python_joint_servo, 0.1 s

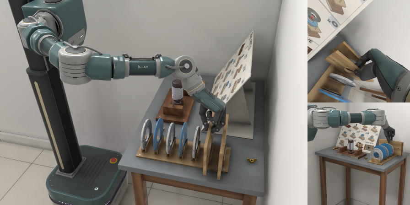R joints 90 36 -99 66 60 -57 35, 743 -248 909, 1 -26 -97, 100 3 0, 4, tips 15 34 124, 23 52 126, 6 53 125, -9 41 57, -21 38 54. Torso joints 652. Base. Camera 842 -1023 1540, -29 77 -56, 95 32 -5
arm.servo_j([1.573, 0.632, -1.734, 1.147, 1.052, -0.987, 0.607])
arm.gripper.move(0.004)
arm.move_thumb(0.015, 0.034, 0.124)
arm.move_index(0.023, 0.052, 0.126)
arm.move_middle(0.006, 0.053, 0.125)
arm.move_ring(-0.009, 0.041, 0.057)
arm.move_little(-0.021, 0.038, 0.054)
torso.move(0.652)
base.move(0.000, 0.000, 0.000)

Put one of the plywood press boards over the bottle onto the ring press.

arm.servo_j([1.634, 0.639, -1.712, 1.176, 1.076, -1.066, 0.554])
arm.gripper.move(0.000)
arm.move_thumb(0.017, 0.057, 0.115)
arm.move_index(0.020, 0.038, 0.120)
arm.move_middle(0.005, 0.043, 0.119)
arm.move_ring(-0.010, 0.041, 0.058)
arm.move_little(-0.020, 0.038, 0.054)
